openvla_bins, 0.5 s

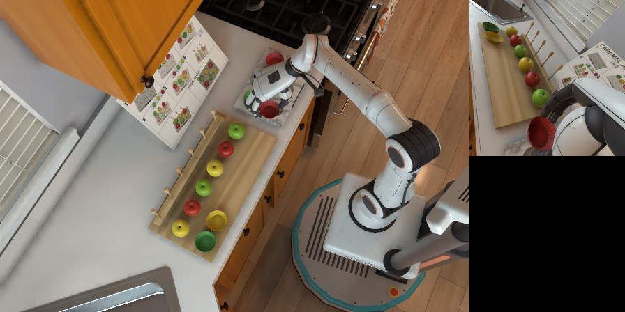R 121 -165 1509, 4 36 93, -97 25 -5, 62, tips 21 24 176, 34 107 178, 9 107 178, -14 61 80, -31 59 72. Base. Camera 1460, -8 -35 -93

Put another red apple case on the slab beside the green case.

142 109 153 128 128 127 87 128 130 128 127 127 128 128 128 128 128 128 128 128 128 128 128 128 128
